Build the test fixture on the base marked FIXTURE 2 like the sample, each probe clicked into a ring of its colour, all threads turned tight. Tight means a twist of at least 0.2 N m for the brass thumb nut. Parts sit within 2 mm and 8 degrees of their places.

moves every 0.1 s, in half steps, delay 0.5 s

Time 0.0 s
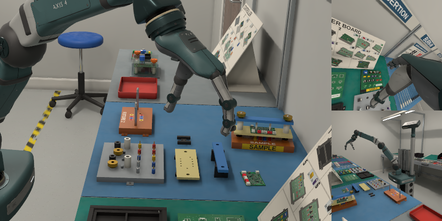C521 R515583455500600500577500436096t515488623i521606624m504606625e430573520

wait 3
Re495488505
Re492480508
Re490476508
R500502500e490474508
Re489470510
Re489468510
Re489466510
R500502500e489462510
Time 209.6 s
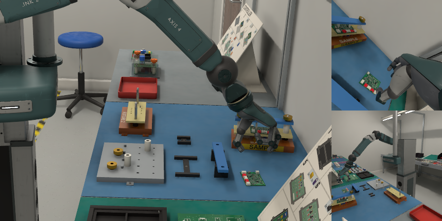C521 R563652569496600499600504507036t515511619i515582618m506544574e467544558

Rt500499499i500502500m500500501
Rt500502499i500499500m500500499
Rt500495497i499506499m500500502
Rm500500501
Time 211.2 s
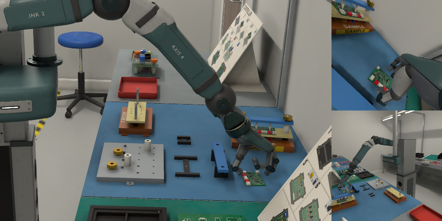C521 R563668570496600499600504509037t515511613i515583614m506543574e471555559

hold
R498504499t500503496i500498497
R498508499t500503500i500497500m500500499
R498508499t500507500i501493499m500500497
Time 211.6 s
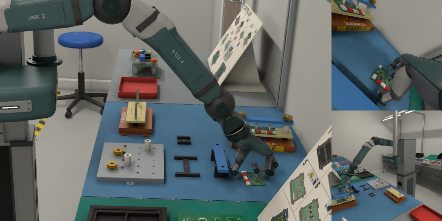C521 R563670570497600499600503509037t515511613i515582613m506543574e471557559

R498508499t500510499i501490498
Rt500508498i501491498m500500497
R496508499t500503498i501496499m500500497
Rt500500499i500499500m500500497
Rm500500497
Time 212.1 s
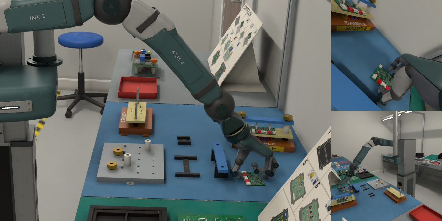C521 R563671570497600499600503509033t515513612i515580612m506543574e471558559

Rm501500497
Rt500500499i500500499m501500497
R498508499i500499500
Rm500501498
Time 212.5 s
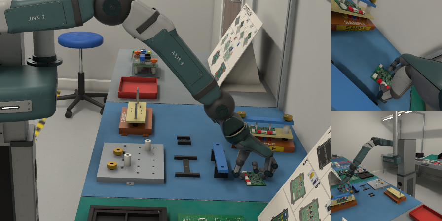C521 R563671570497600499600503509027t515518611i516577611m506544570e471558559

Rt500501499i500499500
R496508501
hold
Rt500502499i500499500
hold
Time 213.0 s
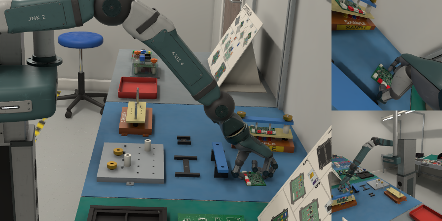C521 R563672570497600499600503509028t515517610i516577609m507544566e472559559

Ri500498500
Ri500498500
hold
Rt500502500i500497500
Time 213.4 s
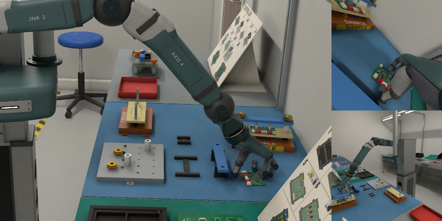C521 R563672570498600499600503508029t515517609i516577609m507545565e472559559

R498498501t501506499i501494499
R498492501t501507499i501492499m500500499
R498486499i501492498
R500482500
R500482500m500500499
R499478498
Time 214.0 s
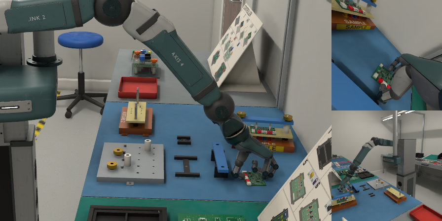C521 R563672570497600499600503508028t516517609i516577608m507545565e472559559

R497464497
R490448497
R466436495
R439432490
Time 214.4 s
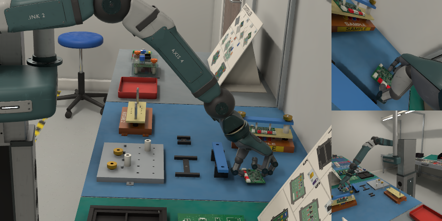C521 R563669570497600499600503509028t516517609i516577609m507545564e471556559

R421440487
R411450485499502502500
R407460486
R405466485
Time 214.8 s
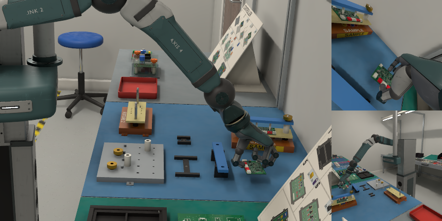C521 R561660570497600499600503509028t516517609i516577609m507545563e468545559

R403470485499502502500
R401472484
R401476484499502502500
R401478484
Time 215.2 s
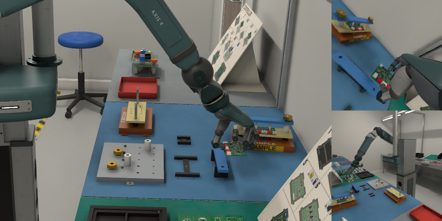C521 R544648567497600499600503508028t516517609i516577609m507545563e457526557

R403482485499502502500
R407486486499504502500
R429494487
R455502492
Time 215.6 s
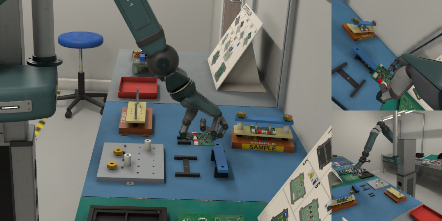C521 R522641564497600499600503507028t516517609i516577609m507545563e445513556

R478504496
hold
hold
hold
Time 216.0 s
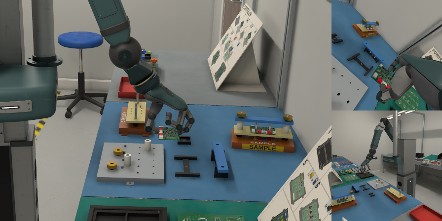C521 R504638561497600499600503505028t516517609i516577609m507545563e436506555

B498500500
B492500500
B482500499
B472500498
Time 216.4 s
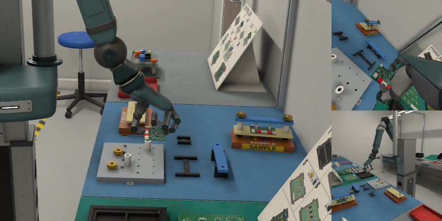C521 R498638560497600499600503504028t516517609i516577609m507545563e434504554

B463500498
B455500497
B449500497
B443500496
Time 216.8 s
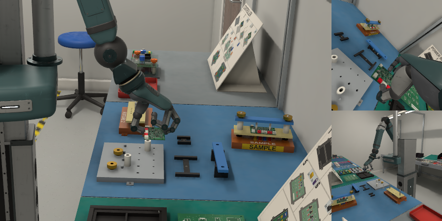C521 R497638563496600499600504504028t516517609i516577609m507545563e433504558

B438500496
B434500495
B432500495
B432501495
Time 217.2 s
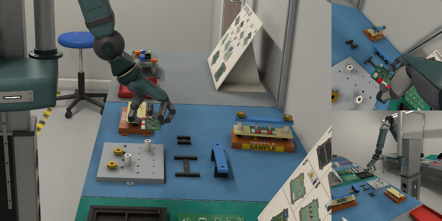C521 R495638578496600499600504504028t516517609i516577609m507545563e431504571

B433501495
B435500497
B438500498
B443500497
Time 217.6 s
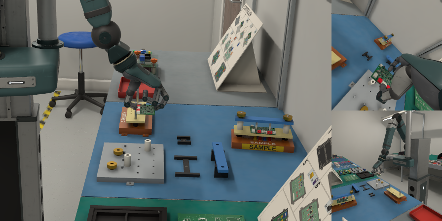C521 R491638605496600499600504503028t516517609i516577609m507545563e427504597

B449500497
B456500497
B465500497
B473500498
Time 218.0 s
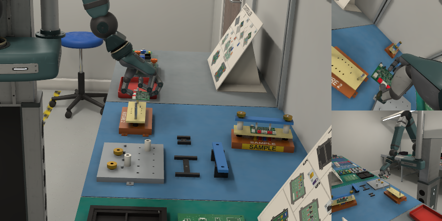C521 R487638632496600499600504501028t516517609i516577609m507545563e423504625

B483500499
B492500500
hold
hold
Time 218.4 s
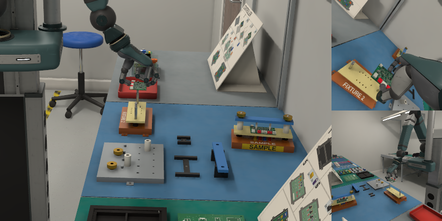C521 R484638654496600499600504500028t516517609i516577609m507545563e420504651

hold
Rt499507498
hold
hold
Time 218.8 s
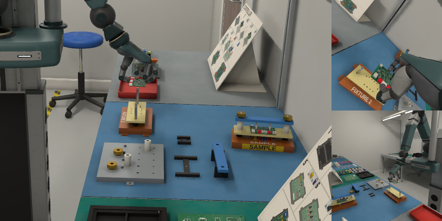C521 R483638658496600499600504500028t516517609i516577609m507545563e419504655

R500524500
R498550499501500498500
R500572500499500496500
R500582500499498496500
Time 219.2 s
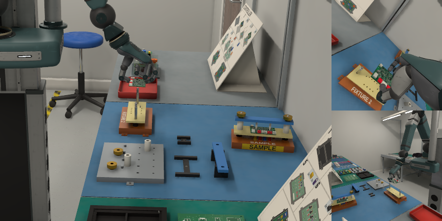C521 R483638658496600499600504500028t516517609i516577609m507545563e419504655

R498566499
R498542499
R498520499
hold
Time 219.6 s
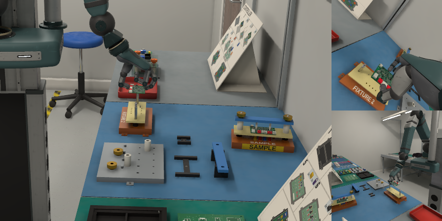C521 R483645658497600499600503500028t515517608i516577609m507545563e424508655

R500500500
hold
hold
R500500500501502498500
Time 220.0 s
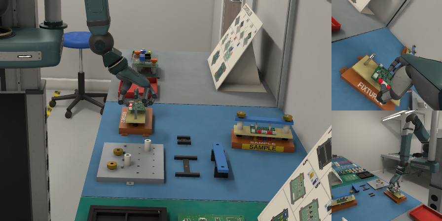C521 R483658658498600498600502501028t515517608i516577609m507545563e436518655

R500502500
R500504500502502501500
R499504502502502501500
R499506502
R500508500
R500510500501502498500
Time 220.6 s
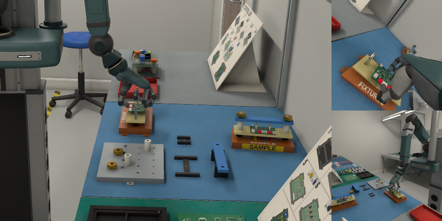C521 R483658658499600499600501500028t515517608i516577609m507545563e437519655

R500510500
R498506499500500500500
hold
hold
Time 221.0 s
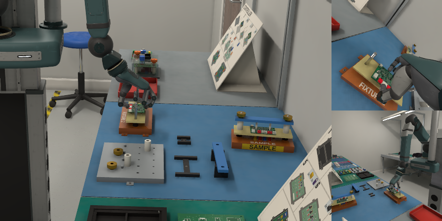C521 R483659658499600500600501499028t515517608i516577609m507545563e438520655

R500500500
Rt501505500i501494498
Rt500502500i500498500
Rt500499502i500501502
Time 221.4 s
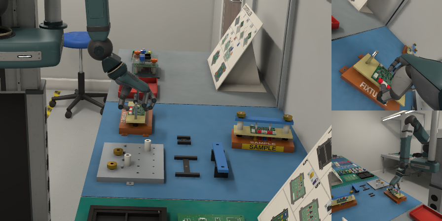C521 R483661658500600500600500499028t515517608i516577609m507545563e439522655

Rt499497504i499503505
Rt499495508i500503507
Rt498493508i499508509m500499505
Rt498492506i499510507m500500506
Rt499491504i500510505m500500507
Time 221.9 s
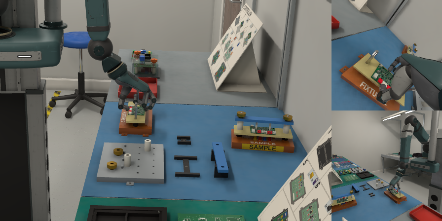C521 R483661658500600500600500499028t515517609i516577609m507545563e439522655

R500498500t501495501i501503501m499500506
R498480499t501499500i500499499m499499505
R498466499t501501499i500497498
R500466500
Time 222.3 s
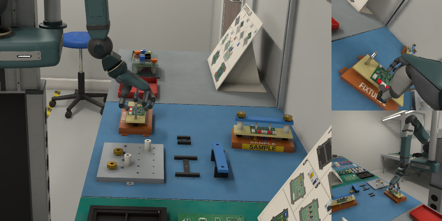C521 R483660658500600500600500499035t514513616i515583618m507544566e439521655

R500472500
R500484500
hold
hold
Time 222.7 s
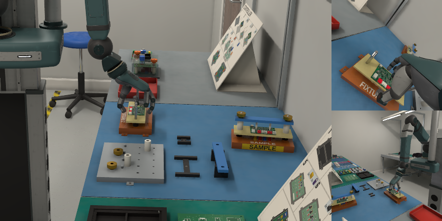C521 R483659658500600500600500499042t515508618i515586619m506543573e437519655

hold
Rt501498501i500503502
Rt501492505i499509506
Rt501485506i500514506
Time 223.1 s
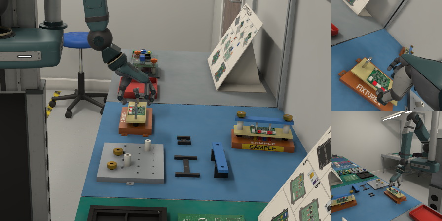C521 R483654658500600500600500499040t515508617i515585618m506543574e434515655

Rt495483504i501515503
Rt500489501i501508500
Rt501494499i500504499
Rt502498500
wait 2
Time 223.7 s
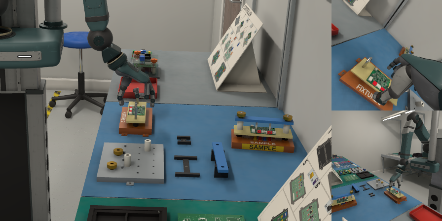C521 R483654658500600500600500499063t515494624i515601625m506543574e434515655

hold
R504488476500506500500t500512501i500494500
R509478449501514498500t500516501i500489500
R515480421501520496500t500515501i500489500
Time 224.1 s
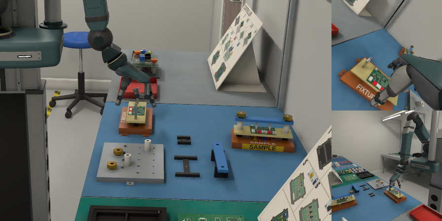C521 R483654658500600500600500499069t515488623i515601625m506543574e434515655

R516490401499524496500t500512500i500489500
R519498391499526498500t500513500i500488500
R520502387499526498500t500513500i500488500
R518506387499524498500t500511500i500489500
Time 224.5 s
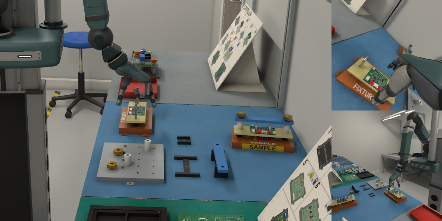C521 R484652655500600500600500495061t515494624i515598626m506543574e433515654

R518508387497524495500t500509500i500488500
R515510388497522495500t500508500i500493500
R516512394497520497500t500507500i500494500
R512514416499514498500t500503500i500496500
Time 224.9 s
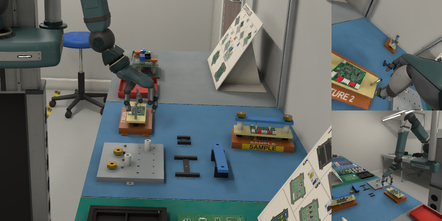C521 R488650634502600500597498477036t515512624i515582626m506543574e431514645

R507514444499510498500t500500499i500497500
R501508471t500506499i500492499m500501499
R499502489t500502499i500497499m500501500
Rt500506499i500494498m500500499
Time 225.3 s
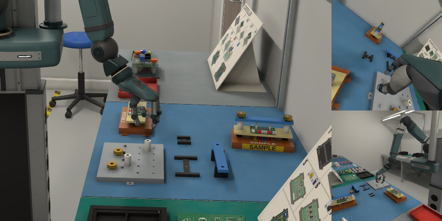C521 R492652611505600499592495461019t515523625i515571626m506543574e432518633

Rt500498501i500503501m500500501
R498502499t500498501
R500514500i500504501
R499524502
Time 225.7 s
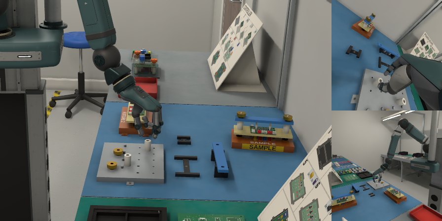C521 R494655601506600498589494455012t515527624i515565625m506543573e433522627

R500524500
R500520500
R500510500
hold
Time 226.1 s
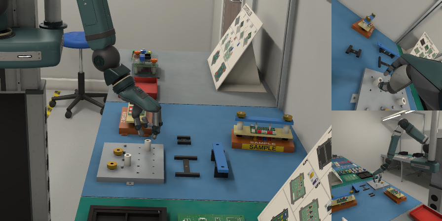C521 R493655601506600497589494455013t515527624i516566626m506543574e433522627

hold
Rt500506500i500495500
hold
Ri500495500
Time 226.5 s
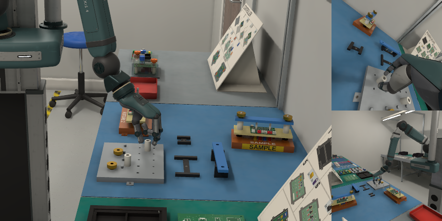C521 R493660601506600497589494456013t515527624i516567626m506544574e436526625

Rt500505500i500494500
Rt500504500i500494500
Rt500502499i500497499
Rt501506498i501493497m500500499
Rt501511496i502490496m500500497
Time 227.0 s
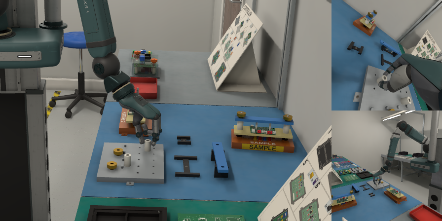C521 R493660601506600497589494456007t515531624i516563626m506544574e436526625

R500498500t501512496i502489496
R499482502t501512496m500500497
R498464506500498500500m500500497
R495448528500494500500m500500497
